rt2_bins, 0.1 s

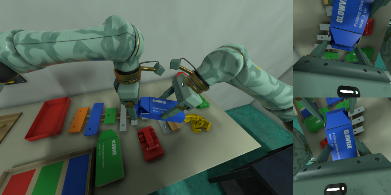R 441 -60 961, 0 60 -80, 100 -1 0, 76. L 441 43 965, 1 -5 -100, -100 1 -2, 87. Base. Camera 210 -1 1237, 71 1 -71, 1 -100 0

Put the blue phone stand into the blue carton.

0 128 128 128 128 128 128 100 128 136 129 109 128 127 53 128 128 128
